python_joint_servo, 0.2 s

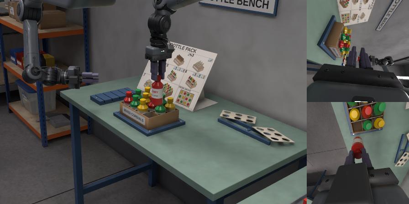R joints 81 26 -114 125 -72 -22 97, 285 -107 253, 0 0 -100, 100 0 0, 25. L joints -6 49 -97 80 81 31 -37, 201 236 170, 82 -57 0, 0 0 100, 14. Torso joints 669. Base. Camera -601 -1205 704, 58 73 -37, 79 -61 3
right.servo_j([1.412, 0.453, -1.982, 2.177, -1.248, -0.388, 1.692])
right.gripper.move(0.025)
left.servo_j([-0.097, 0.861, -1.685, 1.394, 1.415, 0.543, -0.638])
left.gripper.move(0.014)
torso.move(0.669)
base.move(0.000, 0.000, 0.000)

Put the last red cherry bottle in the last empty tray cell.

right.servo_j([1.375, 0.323, -1.971, 2.061, -1.240, -0.379, 1.712])
right.gripper.move(0.015)
left.servo_j([-0.096, 0.861, -1.686, 1.395, 1.414, 0.543, -0.639])
